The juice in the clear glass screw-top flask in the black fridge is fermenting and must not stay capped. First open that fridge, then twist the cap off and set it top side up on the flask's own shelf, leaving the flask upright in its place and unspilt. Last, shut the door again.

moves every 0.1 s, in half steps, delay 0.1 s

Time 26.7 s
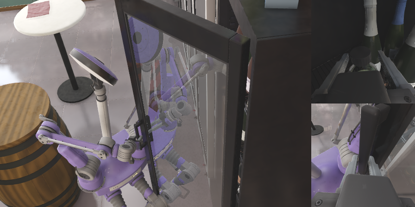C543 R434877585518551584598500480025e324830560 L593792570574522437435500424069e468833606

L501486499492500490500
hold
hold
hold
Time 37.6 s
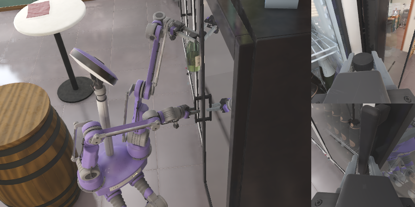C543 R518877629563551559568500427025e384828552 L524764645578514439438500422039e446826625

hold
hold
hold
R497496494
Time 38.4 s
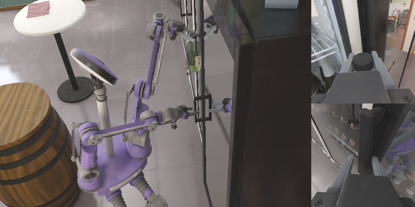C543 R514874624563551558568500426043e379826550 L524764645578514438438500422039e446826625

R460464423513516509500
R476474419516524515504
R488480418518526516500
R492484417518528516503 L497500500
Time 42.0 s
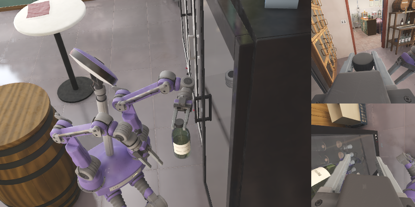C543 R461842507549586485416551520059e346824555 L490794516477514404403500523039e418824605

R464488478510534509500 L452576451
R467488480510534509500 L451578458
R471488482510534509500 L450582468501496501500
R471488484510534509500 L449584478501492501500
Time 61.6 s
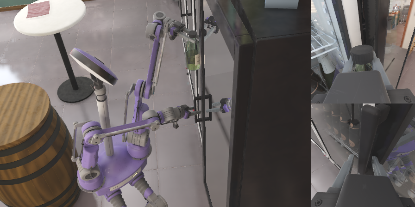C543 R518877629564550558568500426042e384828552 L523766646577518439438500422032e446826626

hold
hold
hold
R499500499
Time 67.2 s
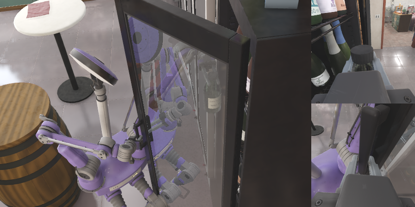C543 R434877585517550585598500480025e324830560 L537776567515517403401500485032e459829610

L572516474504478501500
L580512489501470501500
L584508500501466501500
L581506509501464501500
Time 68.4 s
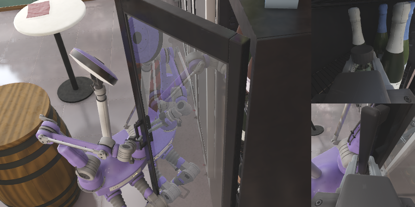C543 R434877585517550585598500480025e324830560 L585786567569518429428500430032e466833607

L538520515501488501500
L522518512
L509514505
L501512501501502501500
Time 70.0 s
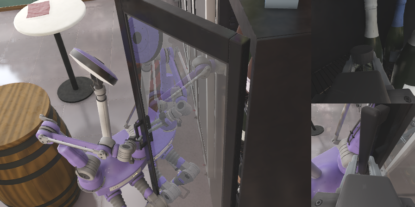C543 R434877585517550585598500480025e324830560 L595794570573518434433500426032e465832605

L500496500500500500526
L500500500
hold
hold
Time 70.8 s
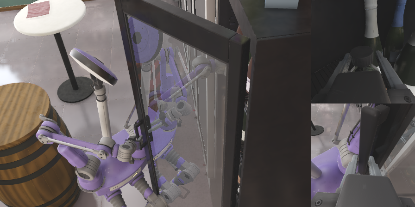C543 R434877584517550585598500480025e324830560 L595793570573517434433500426058e465832605

hold
L501502499501500501500
hold
hold
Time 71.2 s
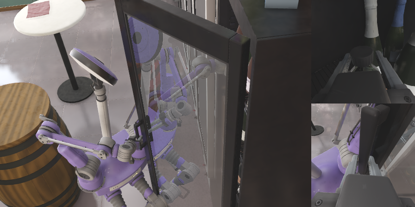C543 R434877584517550585598500480025e324830560 L595794570573518434433500426058e465832606

L500498500
L496492504500498500500
L490486508500494500500
L486478512500490500500
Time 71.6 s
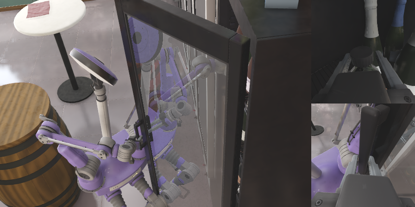C543 R434877584517550585598500480025e324830560 L594793570573518434433500426058e465832606

L487472515500490500500
L488474513500492500500
L493480510500492500500
L496490504
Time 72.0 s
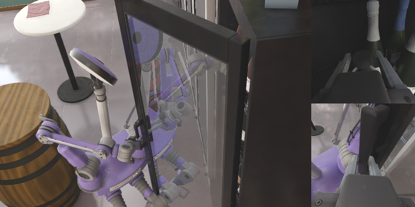C543 R434877584517550585598500480025e324830560 L591788573577519439438500421058e465832606

hold
hold
L500500500500500500479
hold
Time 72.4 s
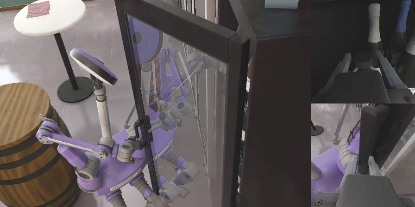C543 R434877584517550585598500480025e324830560 L591787574579519441440500420058e465832606

hold
L501500499
hold
L501496499497500497500
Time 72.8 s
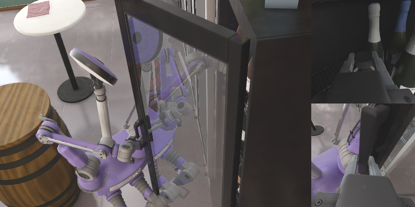C543 R434877584517550585598500480025e324830560 L591786574579519441440500420039e465832606

L500490500497500494497
L500482500497500494500
L499478501495500493500
L499478499494500492500
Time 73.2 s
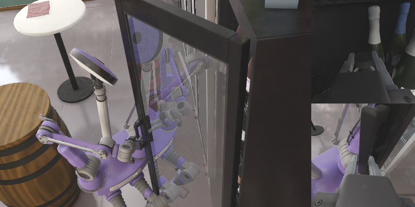C543 R434877585517550585598500480025e324830560 L591785574579516441440500420039e464832606

L499482499495500493500
L500490500497500497500
L501496501499500499500
hold
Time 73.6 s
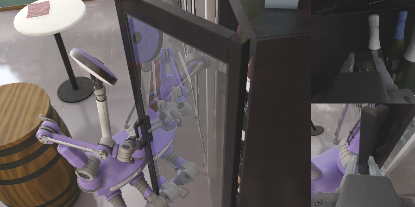C543 R434877584517550585598500480025e324830560 L591781574580510440440500420039e464831606

hold
L510500512500492500500
L521498530500484500500
L530500547500474500500
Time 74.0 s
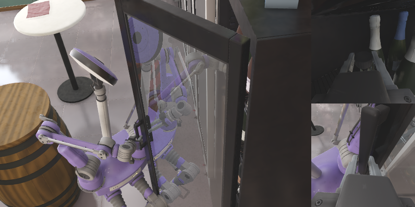C543 R434877584517550585598500480025e324830560 L591781575581510442442500419039e464831606

L538504559500468500500
L544510562500466500500
L547518562500466503500
L548526557502468504500
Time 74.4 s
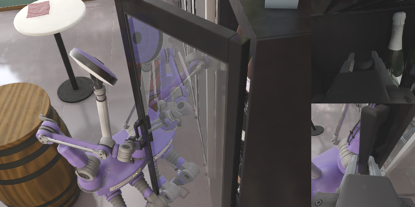C543 R434877584517550585598500480025e324830560 L599782587591510461460500408039e465832606

L548534552502472504500
L549544542502476507500
L547550535502482510500
L544556529503486511500
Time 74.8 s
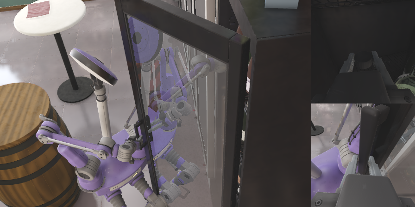C543 R434877584517550585598500480025e324830560 L610789598597514481480500402039e468834606

L538562527502488513500
L532566521501490517500
L525570517501494520500
L519576509504496522500
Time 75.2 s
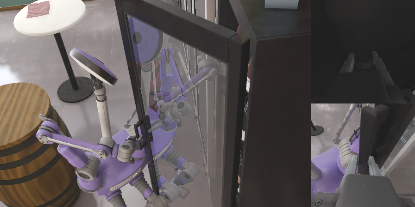C543 R434877584517550585598500480025e324830560 L618802604597523490489500401039e473836607

L514578502504498525500
L508576500503498527500
L501572501501498525500
L496558502502498521500
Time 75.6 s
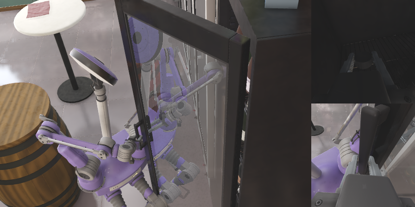C543 R434877585517550585598500480025e324830560 L621818605591540492491500400039e477839607

L493542502501498517500
L494522500
L499508499502500504500
hold
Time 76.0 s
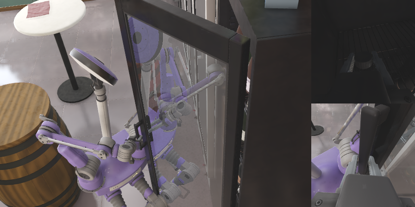C543 R434877585517550585598500480025e324830560 L621828605586550493493500400039e478839607

hold
L497508503499498504500
L497518506500496508500
L498526509500494508500
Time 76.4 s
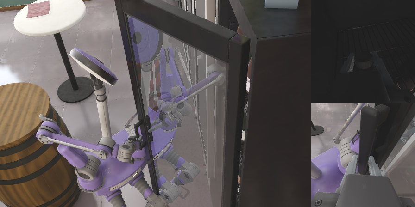C543 R434877585517550585598500480025e324830560 L620829605585552494493500400039e479840607

L496528507499494510500
L495524506501494511500
L496518504500496508500
L497514503500496506500
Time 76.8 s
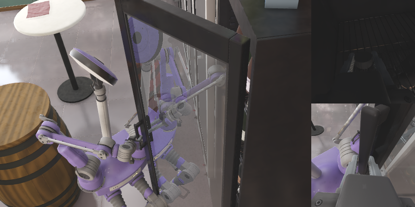C543 R434877584517550585598500480025e324830560 L619834607581558498497500400039e480841607

L497508503
L497508500
L494506500501500501500
L493506499
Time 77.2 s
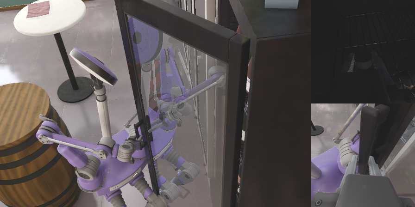C543 R434877585517550585598500480025e324830560 L619836608580560499499500400039e479840606

L493508499
L493508499
L494510500499500501516
hold
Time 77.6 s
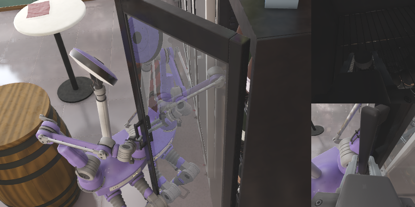C543 R434877584517550585598500480025e324830560 L617837608580560500499500400040e475838606

hold
hold
hold
hold
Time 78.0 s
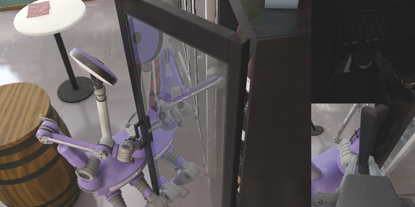C543 R434877585517550585598500480025e324830560 L617838608580561499499500400056e474837605

L499482499500502494500
L497460500501502487500
L498438493499506483500
L499426486499510480500
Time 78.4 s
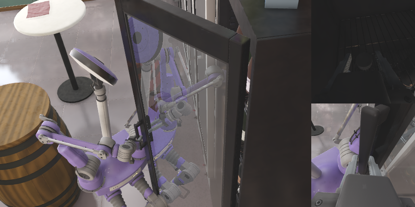C543 R434877585517550585598500480025e324830560 L616832608583556498498500400056e473836605

L494418483499512480500
L481412482499510480500
L469414483498508482500
L458422481498508485500
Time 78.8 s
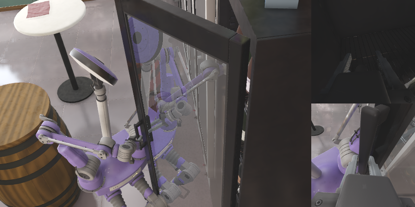C543 R434877585517550585598500480025e324830560 L613814604590544491490500400056e474837607

L450428481498508487500
L442434477498512490500
L435444473498520493500
L432454468500526494500
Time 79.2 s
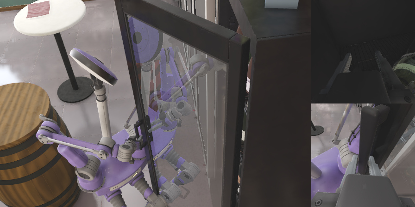C543 R434877585517550585598500480025e324830560 L602799600592536483482500402056e468833606

L436466460501532499500
L444480452501538501500
L452494448500538503500
L457500447500538503500
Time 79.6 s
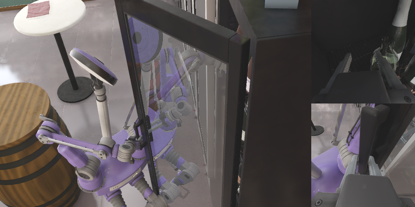C543 R434877584517550585598500480025e324830560 L588793591585535461459500409056e462830607

L458504445501538501500
L458504448500540500500
L451502453500540500500
L444500460500538503500
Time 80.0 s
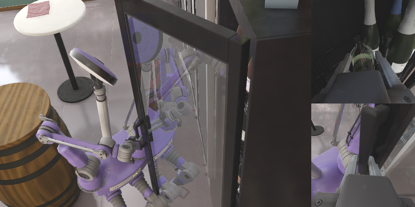C543 R434877584517550585598500480025e324830560 L578793579571536439434500424056e460830607

L429496474502536504500
L420492489503536503500
L417488508503530503500
L419486526503522503500
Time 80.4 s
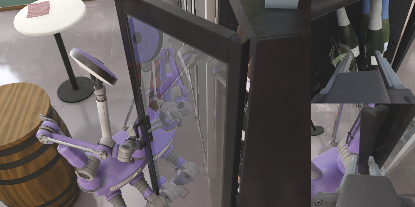C543 R434877584517550585598500480025e324830560 L563791575552538423417500444056e460830608

L424484542503516503500
L429484551503514503500
L435488560503512503500
L441490565504508501500
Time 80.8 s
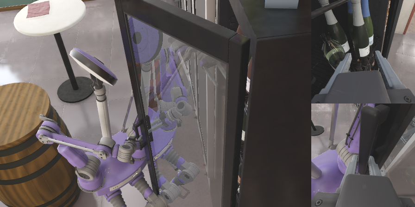C543 R434877584517550585598500480025e324830560 L546788585542540418411500455056e457828611

L444492568504504501500
L445492569503498503500
L450492573504490504500
L455490576506484503500
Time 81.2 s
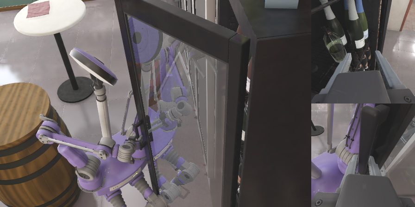C543 R434877584517550585598500480025e324830560 L534786599540543419411500455056e453827613

L463490580506480503500
L470488583503476503500
L477486587499472501500
L481486589497472497500
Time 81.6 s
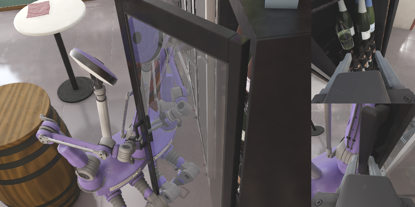C543 R434877584517550585598500480025e324830560 L526783617552545428419500442056e450826617

L487484588496472496500
L493482588494474495500
L495482582493478493500
L493484573492484490500
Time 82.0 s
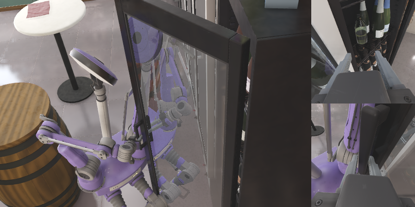C543 R434877585517550585598500480025e324830560 L523779636567541438432500427056e447825620

L493488556494488492500
L495492538494492495500
L498496520
L500498506
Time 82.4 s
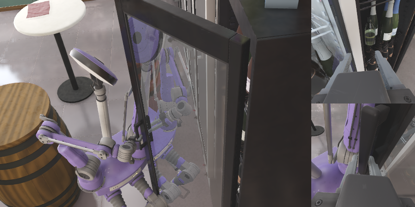C543 R434877585517550585598500480025e324830560 L521777647574534442438500422056e446825623

hold
hold
R503500500
R510500509497504500500
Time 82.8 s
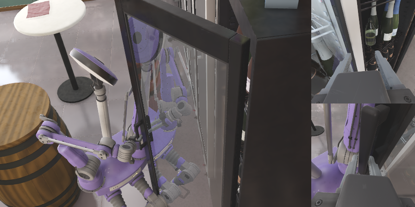C543 R434877585517550585598500480025e324830560 L521777647574534442438500422056e446825624

R521500519497508500500
R537500531500510500500
R549500542500514500500
R565500551500518500500
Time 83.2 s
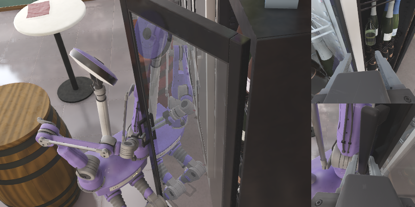C543 R439877590522550584597500475025e324830556 L521777647574534442438500422056e446825624

R575500557500518500500
R585500558500520500500
R587500555500520500500
R590500553500520500500
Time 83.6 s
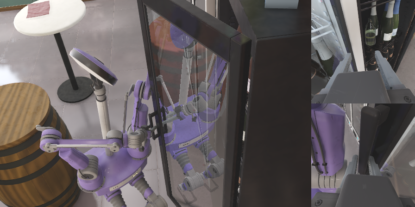C543 R456877603533551580592500462025e331828545 L521777647574534442438500421056e446825624

R591500548501520499500
R594500545501520499500
R595502541501520499500
R598502538500520500500
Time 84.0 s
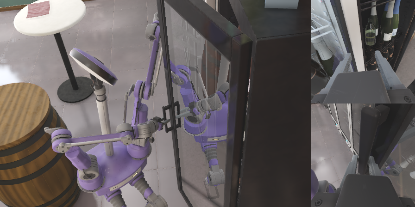C543 R476877615545551574586500448025e347826541 L521777647574534442438500421056e446825624

R599502534500520500500
R602502531500520500500
R603502526500518500500
R603502521501518499500
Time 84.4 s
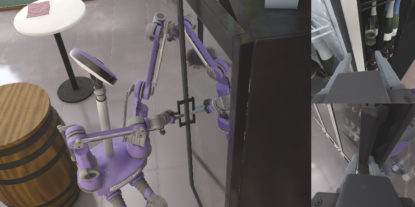C543 R497877624555551566577500436025e365825544 L521777647574534442438500421056e446825624

R601502517501518499500
R593502511500518500500
R581502506500514500500
R561502501499510499500
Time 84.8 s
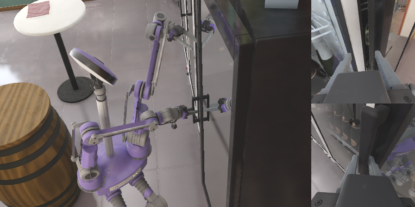C543 R517877629564550558568500426025e382827551 L521777647574534442438500421056e446825624

R544502497499508499500
R529502494500506500500
R520502493
R515500492499502499500
